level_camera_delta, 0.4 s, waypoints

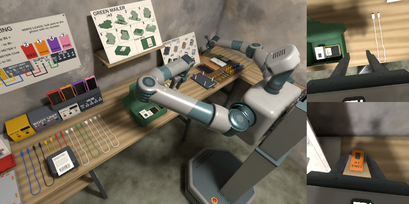R 488 912 1596, -28 80 53, 89 0 46, 63. L 158 789 902, -16 97 20, 79 0 61, 59. Base. Camera 951, 2 71 70, 100 -2 0

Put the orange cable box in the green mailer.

R501521500501500500500 L500500499
